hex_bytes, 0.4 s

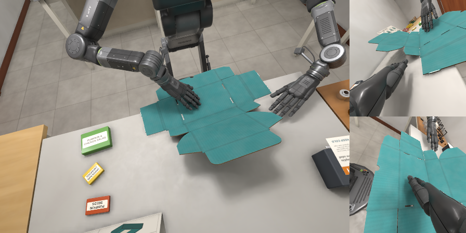R -77 654 451, -22 98 4, 95 22 -23, 29, tips 55 104 74, 27 144 97, 4 154 102, -17 145 97, -39 121 88. L 372 677 402, -19 97 -15, 76 24 61, 29, tips 55 -104 74, 26 -141 100, 4 -153 102, -18 -145 97, -40 -123 85. Base. Camera 1467, -11 87 48, 99 12 0

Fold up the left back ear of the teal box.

8047FE7FF800800800D978008008008008008008008008008008008008008008009A86F68AB8727AD73AB3A800800800800800800800800800800800800800800800800800800
